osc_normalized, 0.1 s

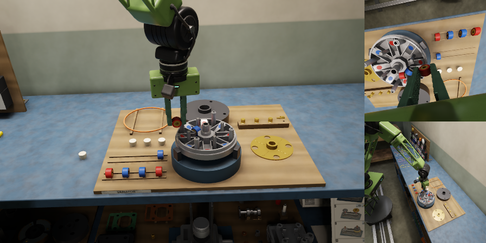R 771 -54 128, 0 0 -100, -63 77 1, 24. Base. Camera 218 -441 538, 71 48 -51, 54 -84 -4

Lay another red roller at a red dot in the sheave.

[0.015, -0.028, -0.034, -0.002, 0.005, -0.047, 1.00, 0.000, 0.000, 0.000]
